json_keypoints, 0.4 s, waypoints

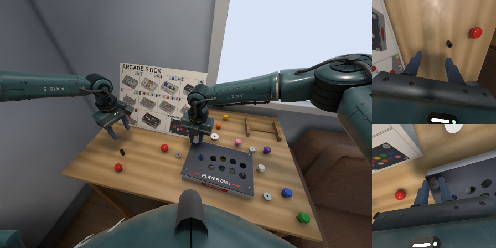R 477 -30 69, 0 0 -100, -33 -94 0, 24. L 498 280 92, 0 0 -100, -87 50 0, 54. Base. Camera 111 2 513, 72 2 -69, 3 -100 0
{"right": {"points": [477.7, -29.6, 189.2, 484.5, -8.9, 69.2, 469.9, -50.2, 69.2]}, "left": {"points": [498.5, 281.0, 211.6, 466.0, 299.0, 91.6, 530.4, 262.0, 91.6]}, "base": [0.0, 0.0, 0.000]}

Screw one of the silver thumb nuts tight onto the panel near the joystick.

{"right": {"points": [476.7, -29.8, 190.1, 495.1, -23.7, 70.2, 459.1, -35.6, 70.0]}, "left": {"points": [498.7, 281.1, 211.3, 466.1, 299.1, 91.4, 530.5, 262.1, 91.3]}, "base": [-0.1, 0.1, 0.000]}
